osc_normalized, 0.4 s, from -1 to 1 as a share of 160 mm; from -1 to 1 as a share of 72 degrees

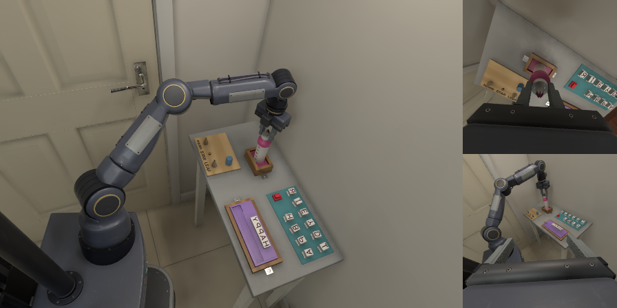R 344 -178 395, 21 86 -46, 94 -31 -14, 110. L 573 437 176, 0 0 -100, 67 -74 0, 32. Base. Camera 307 -240 944, 14 60 -79, 99 -8 11

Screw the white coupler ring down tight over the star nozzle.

[0.000, 0.000, 0.000, 0.000, 0.000, 0.000, -1.00, 0.000, 0.000, 0.000, 0.000, 0.002, -0.172, 0.15, 0.000, 0.000, 0.000]
